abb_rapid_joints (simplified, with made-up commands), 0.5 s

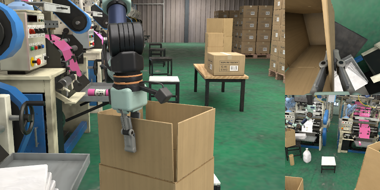R joints 45 37 78 3 -114 -47, 391 -367 752, 5 3 -100, 7 -100 -2, 3. Torso joints 111. Base. Camera 875 -924 1017, -62 76 -20, 77 63 0
MoveAbsJ [44.6,37.0,77.6,3.4,-113.7,-47.3], v10, fine, tool0;
g_MoveTo 3.5;
Set_torso [110.6];
Set_base [0.0,0.0,0.0];

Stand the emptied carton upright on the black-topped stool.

MoveAbsJ [46.4,37.1,76.9,3.6,-113.7,-45.4], v30, fine, tool0;
g_MoveTo 0.0;
